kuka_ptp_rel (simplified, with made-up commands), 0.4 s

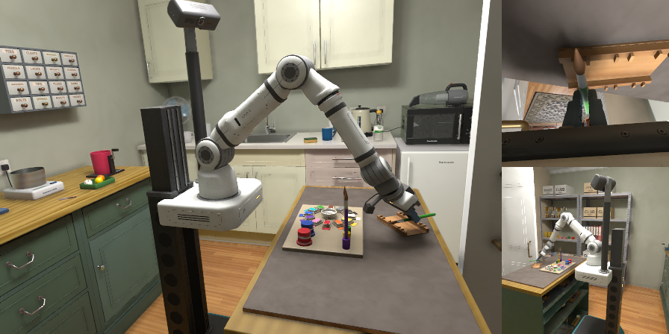R joints 7 46 101 87 27 60, 716 22 59, 51 40 -76, -58 82 4, 8. Torso joints 560. Base. Camera 586 -1019 486, -35 91 -24, 94 34 -7

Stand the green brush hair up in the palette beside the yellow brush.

PTP_REL {A1 4.30, A2 1.24, A3 -11.59, A4 -36.74, A5 26.55, A6 25.88}
GRIP(6.5)
